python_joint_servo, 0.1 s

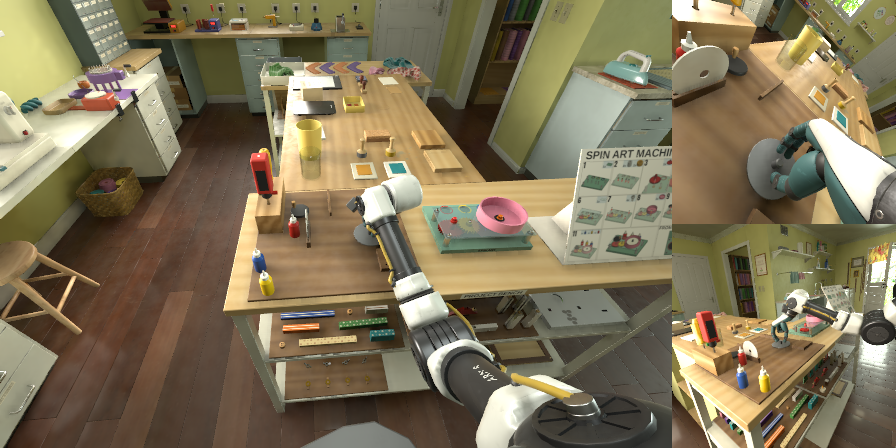R joints 30 17 85 12 -78 7, 583 -361 44, 0 0 -100, 99 -16 0, 28, tips 15 26 124, 23 68 125, 6 68 125, -10 40 66, -22 39 60. Torso joints 390. Base. Head -23 42. Camera 76 -37 617, 67 -28 -69, -39 -92 0
arm.servo_j([0.516, 0.299, 1.489, 0.205, -1.353, 0.123])
arm.gripper.move(0.028)
arm.move_thumb(0.015, 0.026, 0.124)
arm.move_index(0.023, 0.068, 0.125)
arm.move_middle(0.006, 0.068, 0.125)
arm.move_ring(-0.010, 0.040, 0.066)
arm.move_little(-0.022, 0.039, 0.060)
torso.move(0.390)
base.move(0.000, 0.000, 0.000)
head.move(-0.399, 0.740)

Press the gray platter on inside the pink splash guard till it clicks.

arm.servo_j([0.510, 0.296, 1.479, 0.201, -1.336, 0.122])
arm.move_thumb(0.015, 0.025, 0.124)
arm.move_ring(-0.010, 0.040, 0.065)
arm.move_little(-0.021, 0.039, 0.060)
base.move(0.000, 0.000, -0.001)
